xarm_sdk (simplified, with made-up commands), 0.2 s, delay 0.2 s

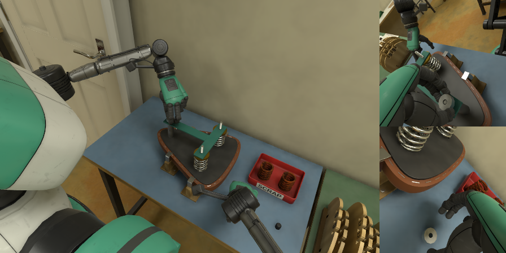R 417 -246 844, -1 -2 -100, 98 20 -1, 61, tips 15 9 124, 24 84 125, 6 84 125, -10 40 66, -21 39 60. L 533 56 971, 0 -1 -100, 53 85 0, 18, tips 17 -31 124, 24 -65 125, 6 -62 124, -10 -43 56, -22 -42 51. Base. Camera 36 -315 1514, 63 37 -69, 53 -85 2
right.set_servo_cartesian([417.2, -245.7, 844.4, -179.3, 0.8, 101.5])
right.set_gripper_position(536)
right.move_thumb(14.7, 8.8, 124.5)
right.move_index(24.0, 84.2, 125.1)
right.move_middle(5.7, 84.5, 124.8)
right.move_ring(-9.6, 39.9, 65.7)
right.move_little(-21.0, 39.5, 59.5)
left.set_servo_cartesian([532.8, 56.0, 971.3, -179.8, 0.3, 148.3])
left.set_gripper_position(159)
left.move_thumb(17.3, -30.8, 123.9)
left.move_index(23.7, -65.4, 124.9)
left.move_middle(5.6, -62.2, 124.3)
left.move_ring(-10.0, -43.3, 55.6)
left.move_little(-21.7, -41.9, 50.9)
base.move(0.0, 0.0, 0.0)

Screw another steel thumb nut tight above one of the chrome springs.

right.set_servo_cartesian([414.2, -245.3, 838.1, -179.3, 0.8, 101.5])
right.set_gripper_position(444)
right.move_thumb(14.7, 16.8, 124.4)
right.move_index(24.0, 78.2, 125.1)
right.move_middle(6.7, 76.5, 124.8)
right.move_ring(-9.7, 40.1, 65.5)
right.move_little(-21.4, 39.5, 58.9)
left.set_servo_cartesian([531.0, 55.7, 971.8, -180.1, 0.0, 147.8])
left.set_gripper_position(30)
left.move_thumb(15.2, -36.9, 121.9)
left.move_index(23.7, -62.3, 123.9)
left.move_middle(6.2, -60.2, 123.2)
left.move_ring(-10.1, -43.6, 55.3)
left.move_little(-21.2, -41.5, 51.4)
base.move(0.0, -0.2, 0.0)
